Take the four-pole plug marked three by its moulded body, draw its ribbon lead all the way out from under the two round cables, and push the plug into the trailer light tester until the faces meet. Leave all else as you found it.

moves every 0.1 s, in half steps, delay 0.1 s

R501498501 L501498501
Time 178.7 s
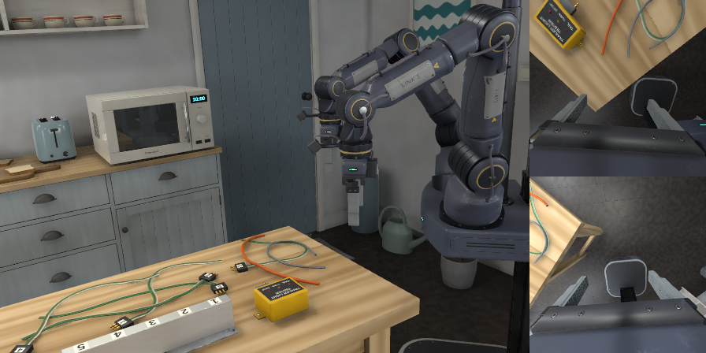C516 R544591587500600500527500596110e606509628 L543592489500600500527500596110e613500500

L497500503500498500500
L486504506499496501492
L469508513500492503500
L451514517500488503489
L431520521500482506500
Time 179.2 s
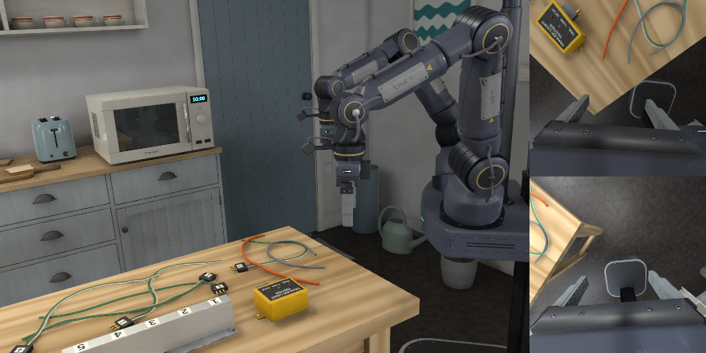C516 R543591587500600500527500596110e606509628 L536594491499600500521500598094e607502500

L419524526500478506492
L415526527500478506500
L411528529499478507492
L410526526499476507500
L412526528499476507492
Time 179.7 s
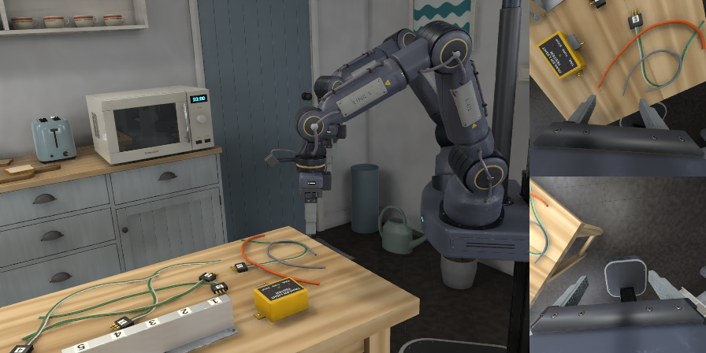C516 R543591587500600500527500596110e606509628 L513602497494600499501501600078e587509502

L412526528499478507500
L412526528499478507492
L413526526499478507500
L413526526500478506494
L419524526502478507500
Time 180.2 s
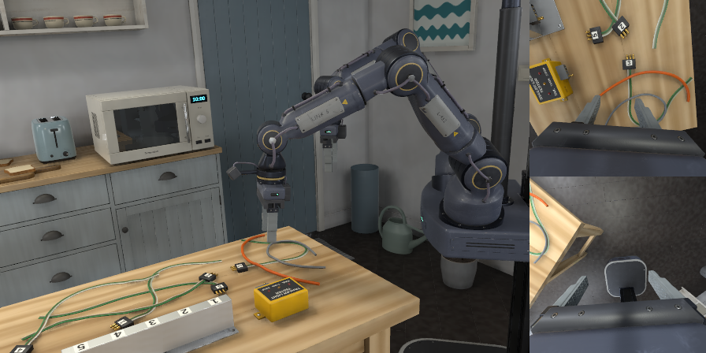C516 R543591587500600500527500596110e606509628 L489609504490599497480501598056e568521508

L427522523499480507500
R504498501 L444516516499486507500
L464508513499492504500
L483502506500494503500
hold
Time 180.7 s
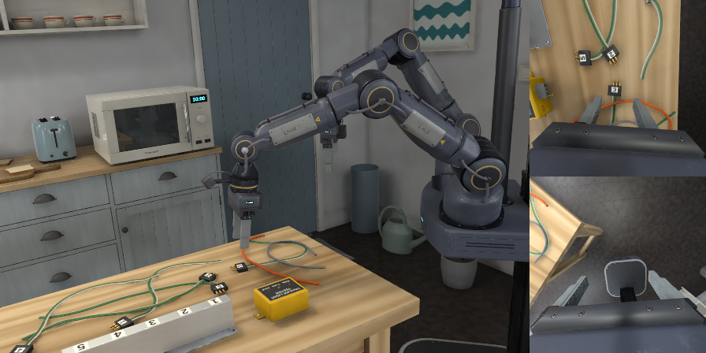C516 R544591587500600500527500596110e606509628 L476613508487599495468500595056e559530513

hold
L503498500
hold
hold
L504496501
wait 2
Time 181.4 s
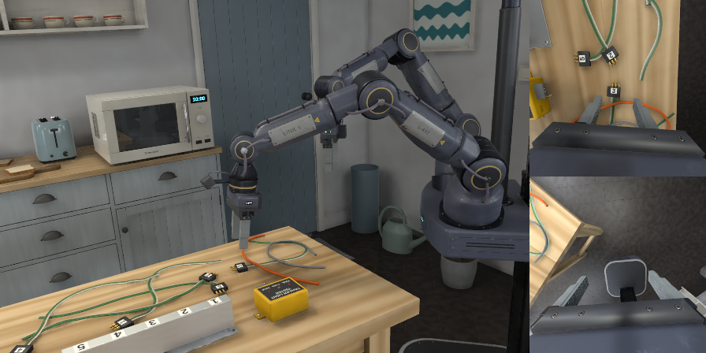C516 R544591587500600500527500596110e606509628 L476613508487599495468500595056e559530513

hold
L503504500
L504514498
L507528495
L507538493
L507540493
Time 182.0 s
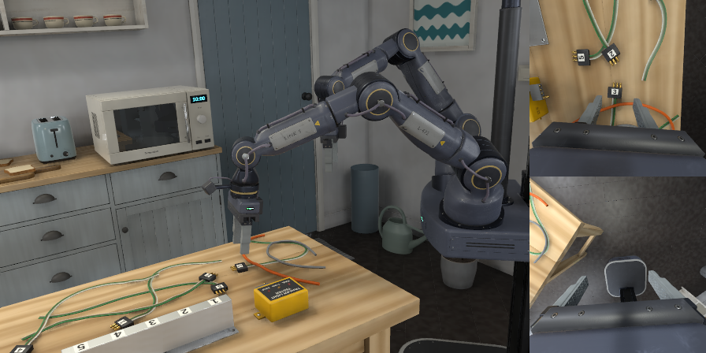C516 R544591587500600500527500596110e606509628 L477619507487599496468500595056e558532512

L505538494
L501532496
L501528499
L500518500
L500510500
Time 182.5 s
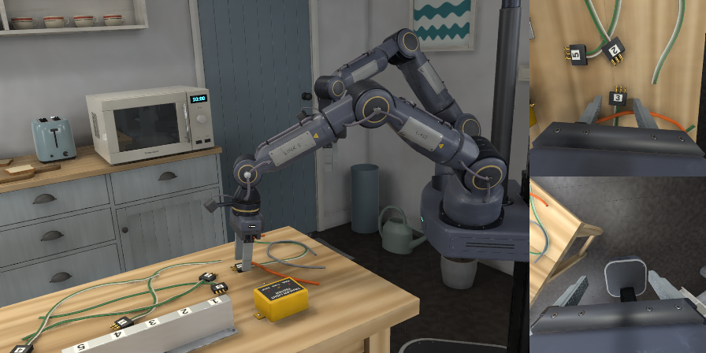C516 R543591587500600500527500596110e606509628 L477628506487599496468500595056e556535511

hold
hold
L504498501500500500460
L504498501500500500460
L501498501500500500460
hold
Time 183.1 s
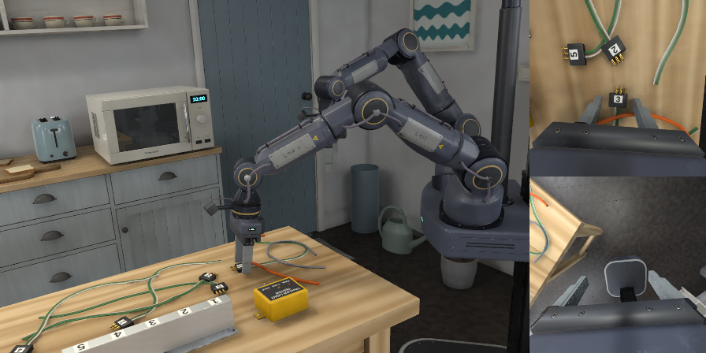C516 R544591587500600500527500596110e606509628 L477629506487599496468500595048e555536511

L501498501500500500460
L503498500500500500467
hold
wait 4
L499490501
L496480499499498501500
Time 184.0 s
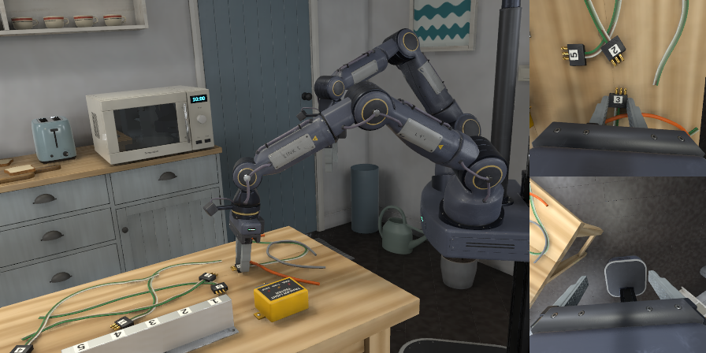C516 R544591587500600500527500596110e606509628 L476628506487599496468500595032e555536511

L491466498500494503500
L487452493500490503500
L485438489499484504500
L488428483499480507500
L494422480499474510500
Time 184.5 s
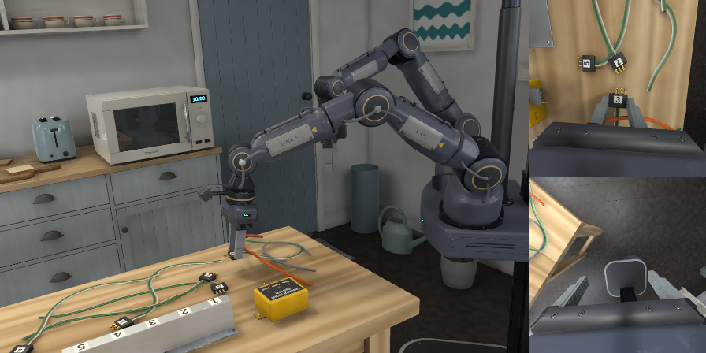C516 R543591587500600500527500596110e606509628 L473615503484599494458499591032e557533512

L496420478499470513500
L499416477501466514500
L501418479502466513500
L501420482502466513500
L501420482502466513500
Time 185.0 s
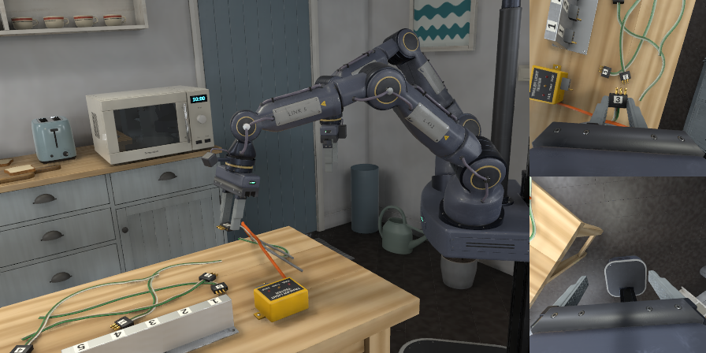C516 R544591587500600500527500596110e606509628 L472595497475596488433492574032e563524513

L501418482503466514500
L501418482503466514500
L501418482503466514500
L502418480503466514500
L502418480505466515500
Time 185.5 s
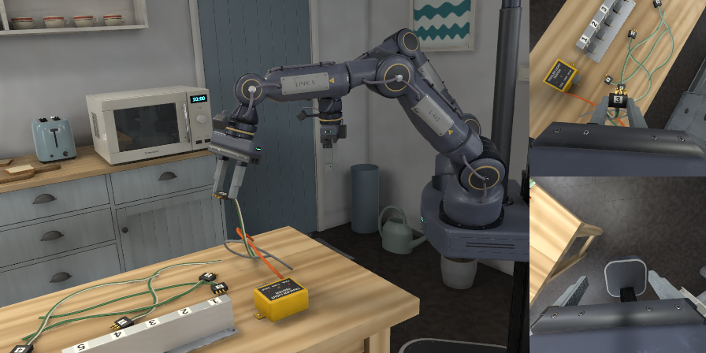C516 R543591587500600500527500596110e606509628 L471573491468593482415480549032e568519514

L501420482505468515500
L501424482505470513500
L502436483503474511500
L502456489503482508500
L503470494502488507500
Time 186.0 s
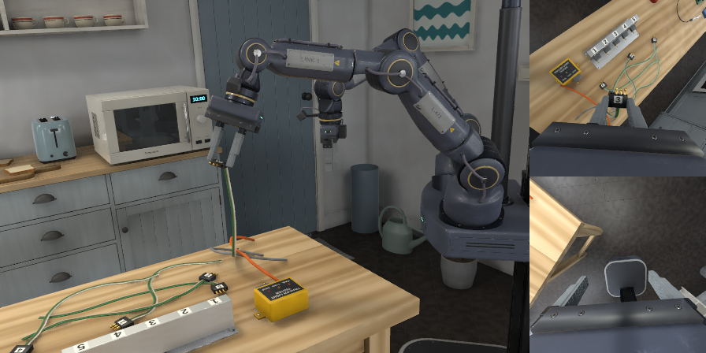C516 R543591587500600500527500596110e606509628 L471556487463590478409469526032e569518515

hold
hold
L503496503
hold
hold
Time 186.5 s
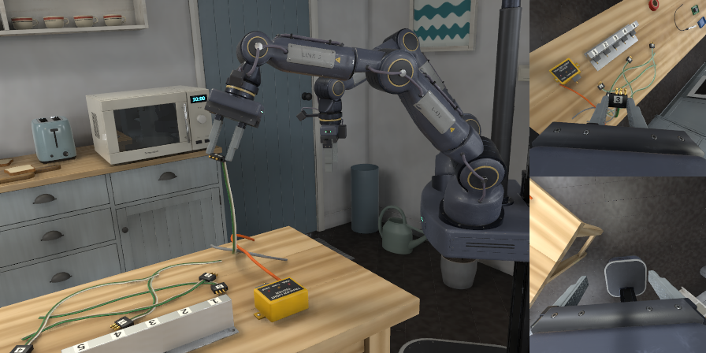C516 R544591587500600500527500596110e606509628 L471555486462590477409468524032e569518515

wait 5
L503494503499498501500
L503488506494494503500
L499478510489490506500
L496472513485488508500
L493466513482484511500
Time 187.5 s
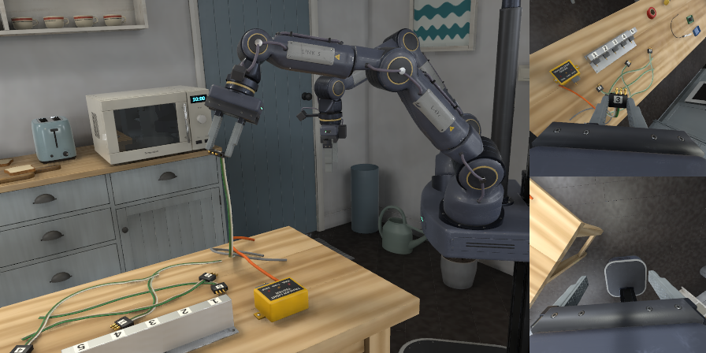C516 R544591587500600500527500596110e606509628 L470551488461586468408466521032e569517518

L493462513479482511500
L494458516478480512500
L492458517476480514500
L494458516476480514500
L495460517478480512500
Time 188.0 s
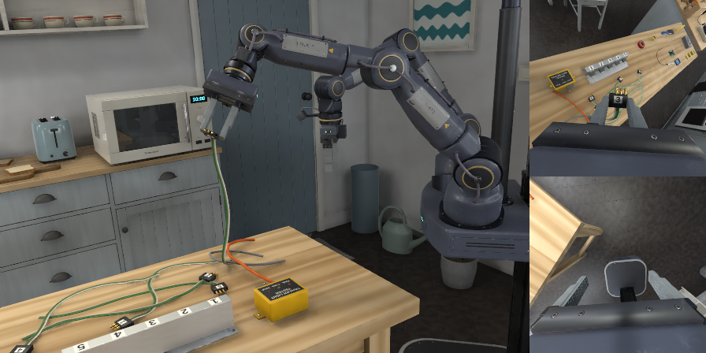C516 R544591587500600500527500596110e606509628 L468541491460574446410459512032e567518529

L496462516479482511500
L496466513482486511500
L499476510488490508500
L502484507493492505500
L502492504496496502500
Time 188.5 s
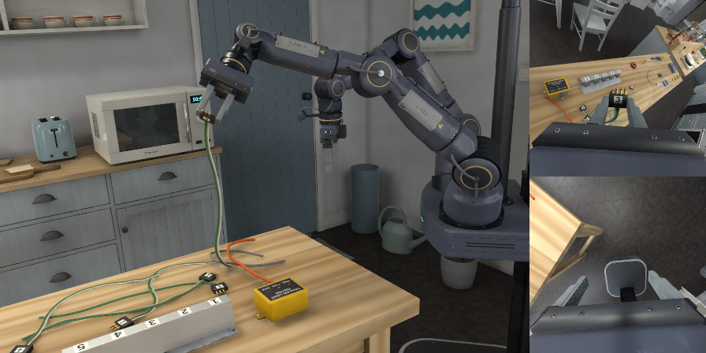C516 R544591587500600500527500596110e606509628 L466534494462562432412453507032e563523535

hold
hold
hold
hold
hold
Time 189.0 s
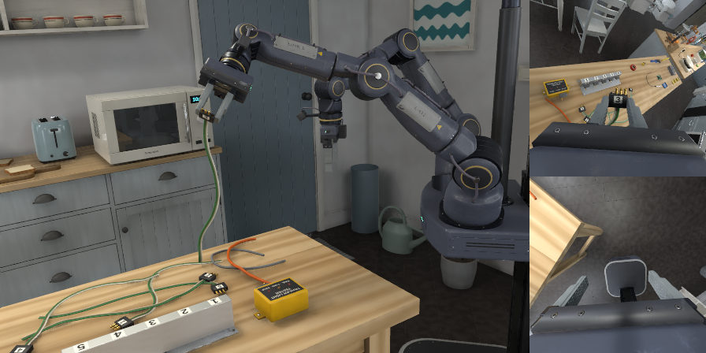C516 R544591587500600500527500596110e606509628 L466534494462562431412454507032e562524535

hold
hold
hold
hold
hold
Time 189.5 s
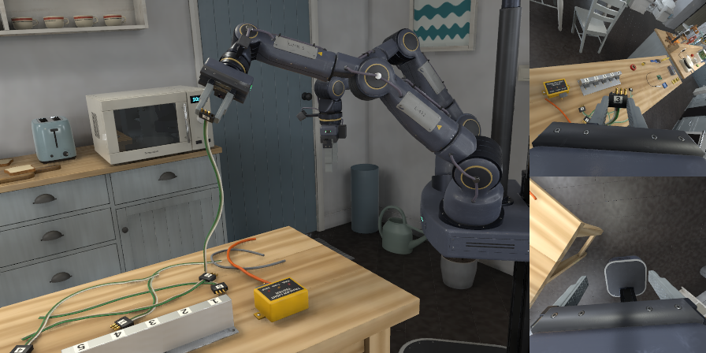C516 R544591587500600500527500596110e606509628 L466534494462562431412454507032e562524535

hold
hold
hold
hold
hold
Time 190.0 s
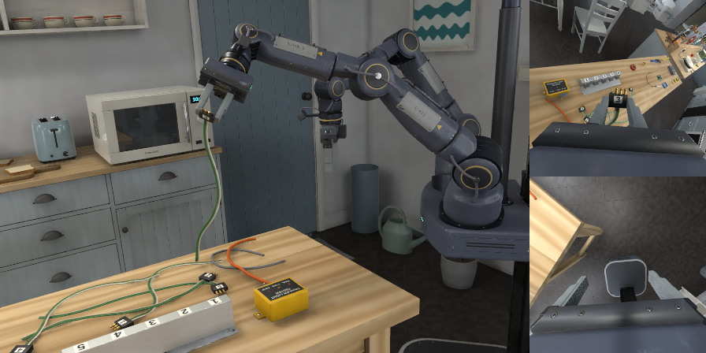C516 R544591587500600500527500596110e606509628 L466534494462562431412454507032e562524535

hold
hold
hold
hold
hold
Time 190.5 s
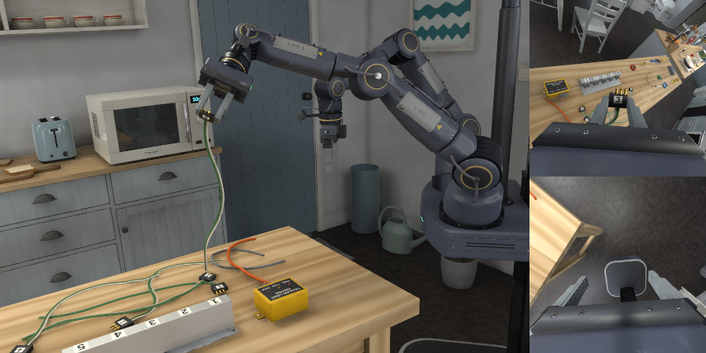C516 R544591587500600500527500596110e606509628 L466534494462562431412454507032e562524535

hold
hold
hold
hold
hold
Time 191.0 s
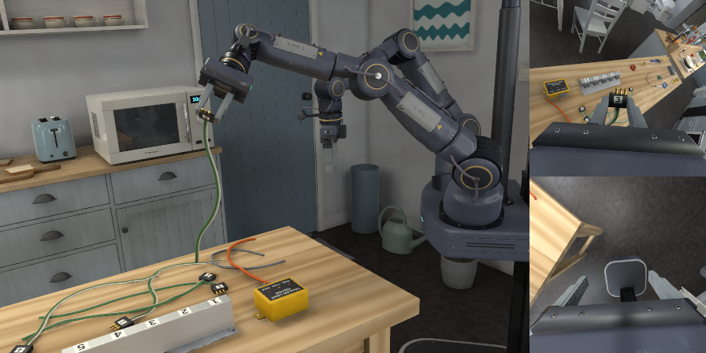C516 R544591587500600500527500596110e606509628 L466534494462562431412454507032e562524535

hold
hold
hold
hold
hold
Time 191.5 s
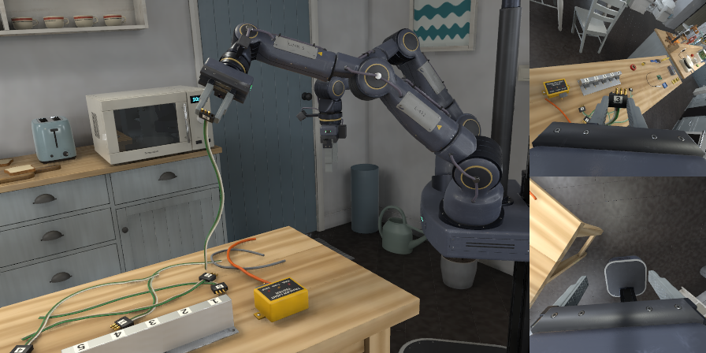C516 R544591587500600500527500596110e606509628 L466534494462562431412454507032e562524535

hold
hold
hold
hold
hold
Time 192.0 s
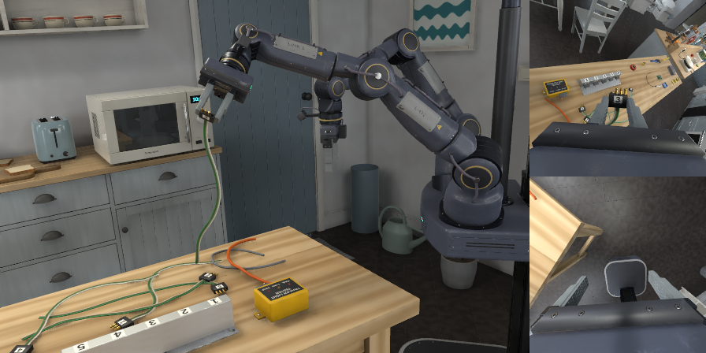C516 R544591587500600500527500596110e606509628 L466534494462562431412454507032e562524535

hold
hold
hold
hold
hold
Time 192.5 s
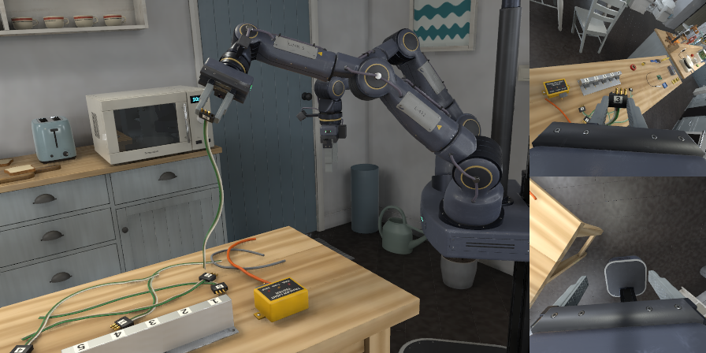C516 R544591587500600500527500596110e606509628 L466534494462562431412454507032e562524535

hold
hold
hold
hold
L505504491
L506512479503498500500
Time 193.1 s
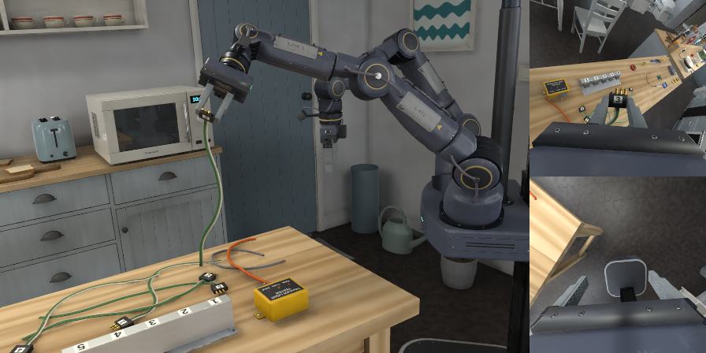C516 R544591587500600500527500596110e606509628 L466534494462562431412454507032e563523535

L508526461506494500500
L508540447507492498500
L509554435508490494500
L509566432512488492500
L509576437514486491500
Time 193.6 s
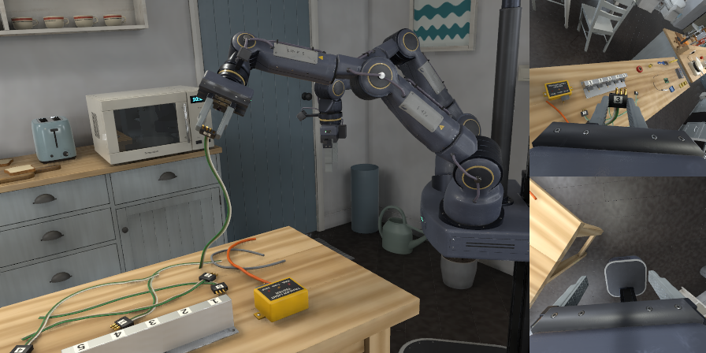C516 R544591587500600500527500596110e606509628 L467545481469567432410456498032e561525528

L509584446514484488500
L507592454514484488500
L506594462515484487500
L510592468517486488500
L512584475517486488500
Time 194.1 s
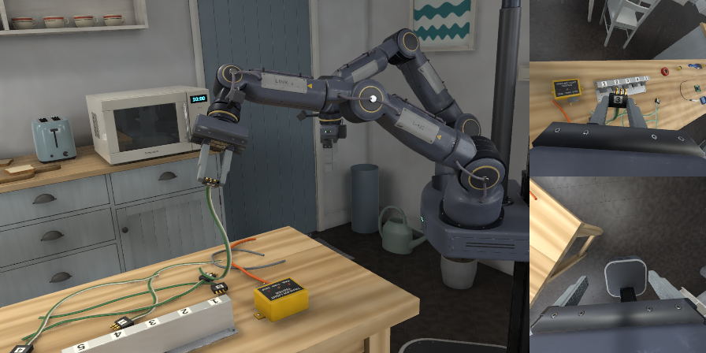C516 R543591587500600500527500596110e606509628 L468568468486578439408468480032e551541518

L519582491519486491500
L526586505522488491500
L535582521528488493500
L540582534532488494500
L544580541534488496500
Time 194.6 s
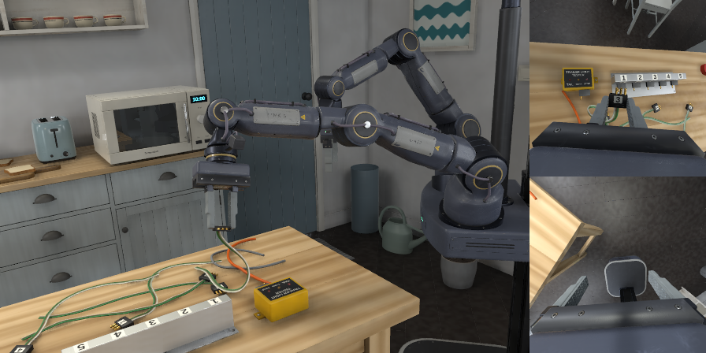C516 R544591587500600500527500596110e606509628 L473591468499590456409481464032e551544513

L543578545534488496500
L541574541532488494500
L538570535528490496500
L531564526522492496500
L522554515515494498500
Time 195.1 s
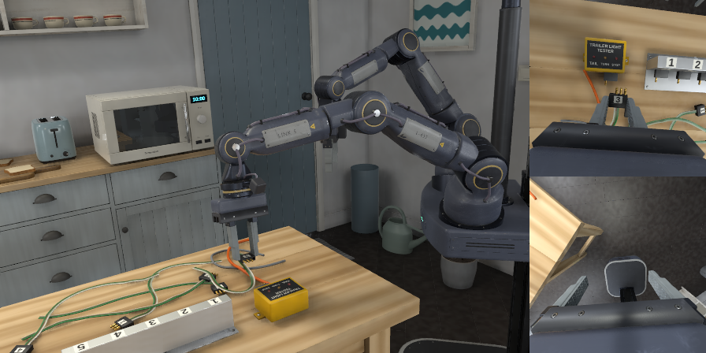C516 R543591587500600500527500596110e606509628 L483612478506598482413497452032e554539510

L514546505
L510536498
L507524498501500501500
L504512498
L504506498500500500500
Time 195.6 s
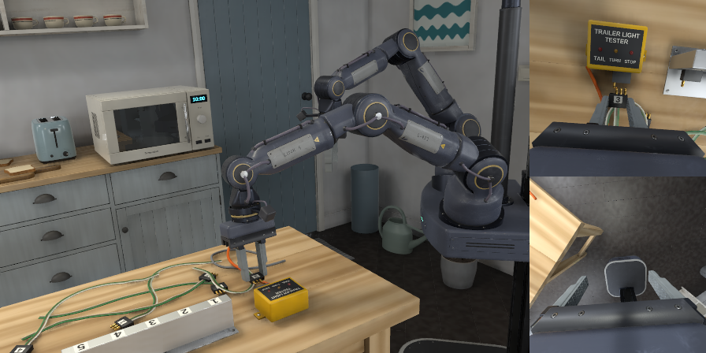C516 R543591587500600500527500596110e606509628 L486622478507599488414500450032e553541508

hold
hold
hold
L501496499
L500496497
L503498494
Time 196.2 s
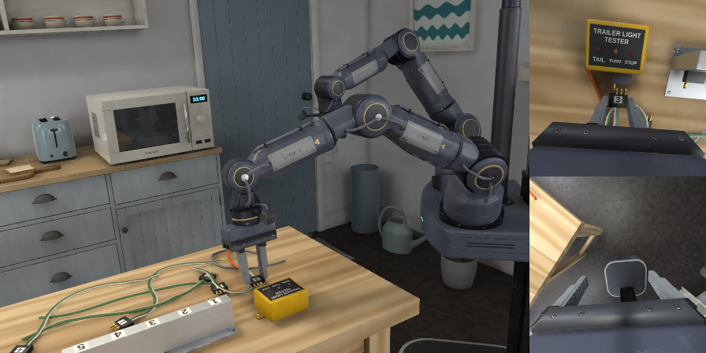C516 R544591587500600500527500596110e606509628 L486623478507599488414500450032e553541508

L504500493
L507498493
L507498493
L510496490497500500500
L511498485496498499500
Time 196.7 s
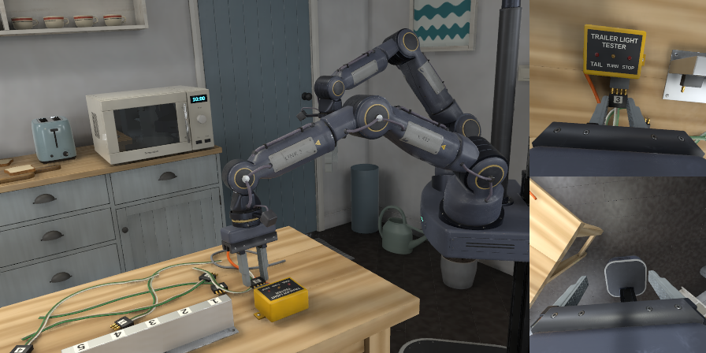C516 R544591587500600500527500596110e606509628 L486623476507599488414500450032e554541507

L512496484
L512496484
hold
R504498501
hold
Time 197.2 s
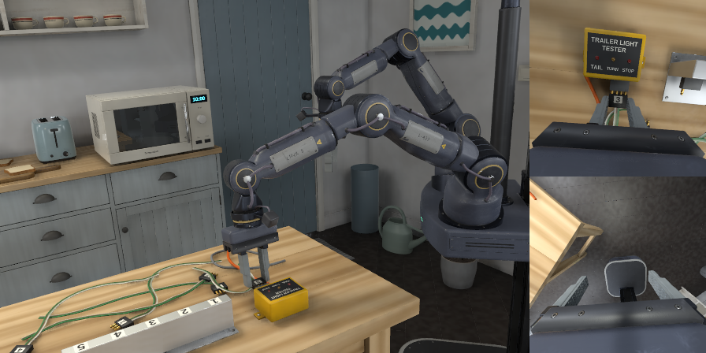C516 R544591587500600500527500596110e606508628 L487623475507599488414500449032e554541507

hold
L508496491
L507496493
L504496496
L504496498496500499511
R501500501 L504496498
hold
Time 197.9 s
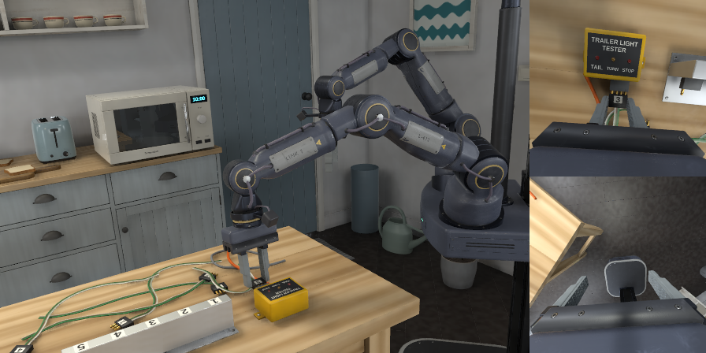C516 R544591587500600500527500596110e606508628 L487623475507599487414500450032e554541507

hold
L501496501499500499500
hold
R503498500
R503498500 L500502508501500501500
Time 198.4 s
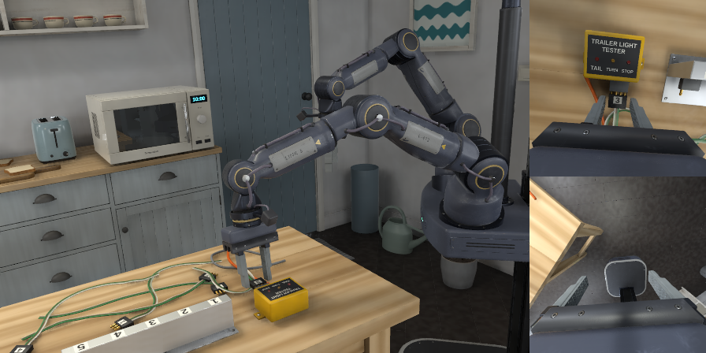C516 R543591588500600500527500596110e606509628 L487623475508599486414500450043e553541507

L498504514503500503500
L492506523506502503500
L490508529507502504500
L491508524507500504500
L494504519506500503500
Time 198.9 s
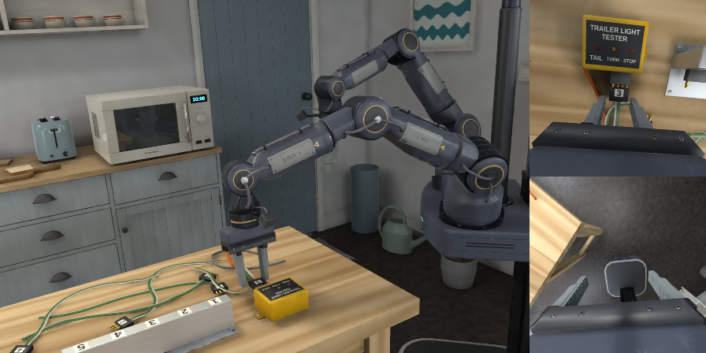C516 R543591587500600500527500596110e606509628 L484625479506599490413500450043e553542508

L499500510
hold
L503496500501500501472
hold
hold
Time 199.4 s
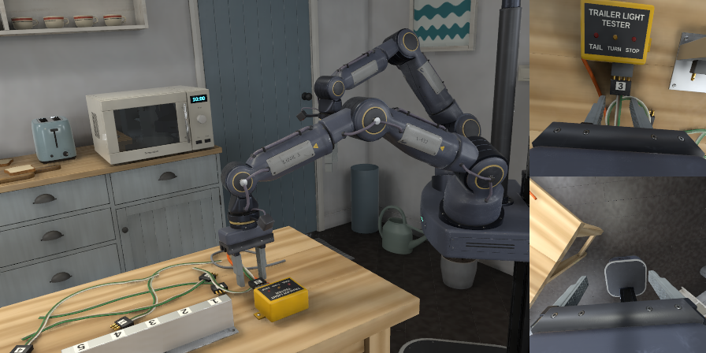C516 R543591587500600500527500596110e606509628 L484625481505600493413500450043e553542507

L503498503
hold
hold
hold
hold
L506498497
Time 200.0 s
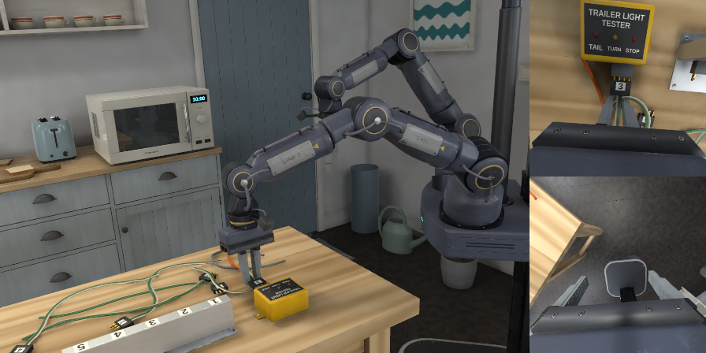C516 R543591587500600500527500596110e606509628 L484625481505600493413500450015e553542508

L507498493
L511498485
L513498482
L515498478
L519498471
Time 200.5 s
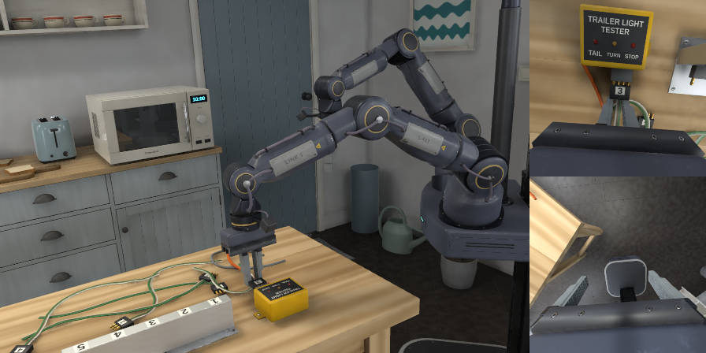C516 R543591588500600500527500596110e606509628 L485625479504600494413501451015e554541506

R504498501 L523496464496500499500
R504498498 L528496455
L529498451
L531498449
L529498451491496495500
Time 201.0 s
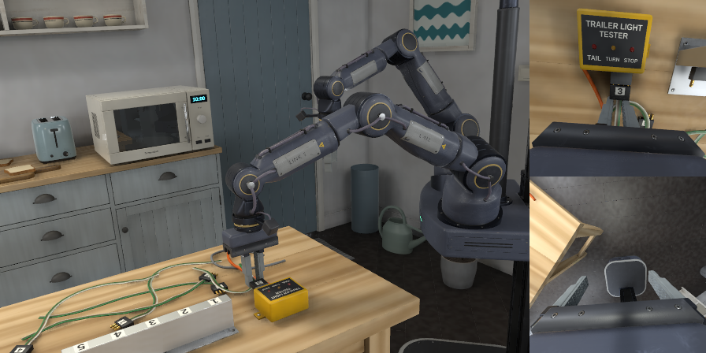C516 R543591588500600500527500596110e607508628 L485625478502600496412500452015e555540504

L528498455
L524498459
L520498467
L513498480
L507498493
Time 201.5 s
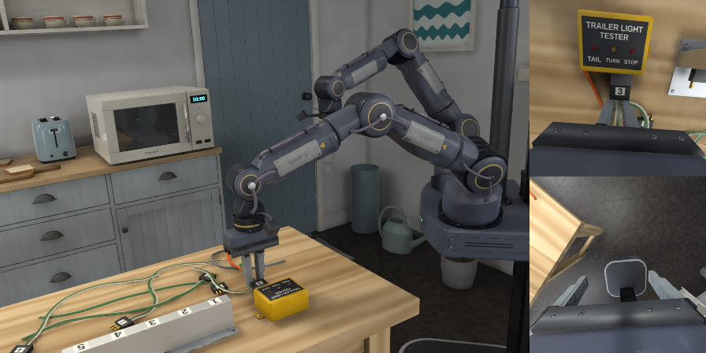C516 R544591587500600500526500596110e607508628 L485625478502600496413500451015e555540504

L501498501
R501498501 L499498504
R500500503 L499498507
R502500504 L498498509
hold
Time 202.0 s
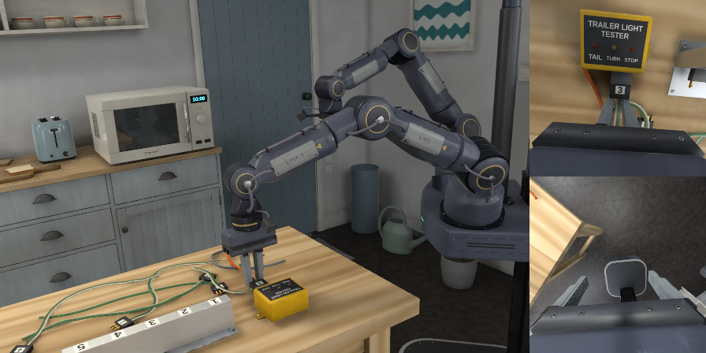C516 R544591587500600500527500596110e606509628 L485625479504600493413500451015e553542507

hold
hold
R503498500
L504494498500500500503
L504486498
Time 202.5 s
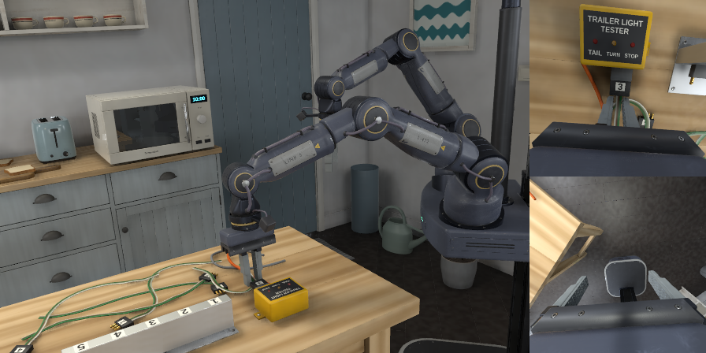C516 R544591588500600500527500596110e606508628 L485625479505600493413500451015e553542507

L502476504500502500506
L502466507500508500500
L503464514501520501509
L504466520501534501500
L504474525503546500500
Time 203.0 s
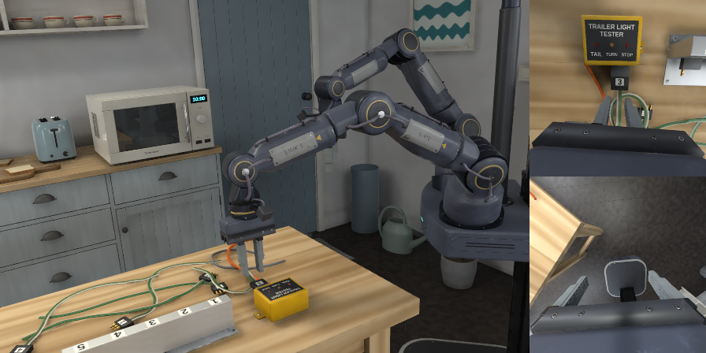C516 R544591588500600500527500596110e606508628 L485618482503600493407500464024e555537508

L505482530503556500500
L507486531503562500500e515480492
L506486532504562501500
L506488532504564501500
L507490531503564500500
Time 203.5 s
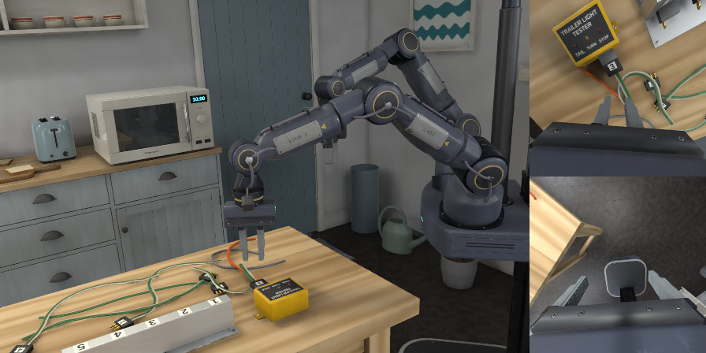C516 R544591587500600500527500596110e606509628 L485615489499600495402500518024e559532506

L507494534504564498500
L507502534504562498500
L508508532501564499500
L508510532501564499500
L507510534501564499500
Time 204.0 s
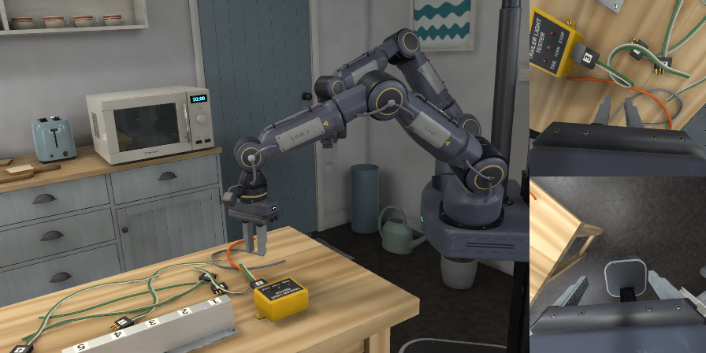C516 R544591588500600500527500596110e606509628 L487616498499600498428501570024e561530506

L507512531501562499500
L507512528501558499500
L508510527501554499500
L505506521501542499500
L505504515501528499500
